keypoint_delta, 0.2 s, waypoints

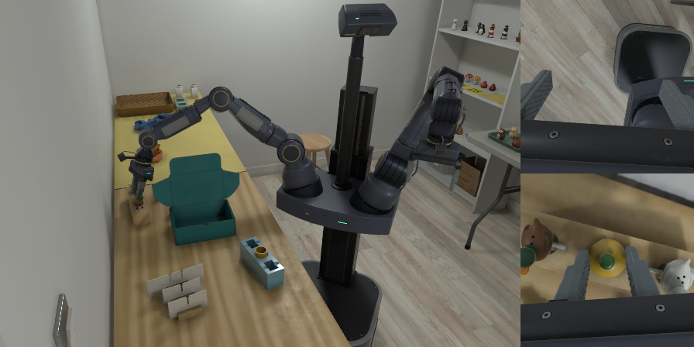R -478 837 1389, -26 94 -22, -65 0 76, 36. L 506 598 1068, 0 100 0, -91 0 41, 110. Base. Camera 917, 0 47 88, 100 -1 0

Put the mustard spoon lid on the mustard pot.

R500499500483500521517500480 L501500500499500500499500500 B500500501
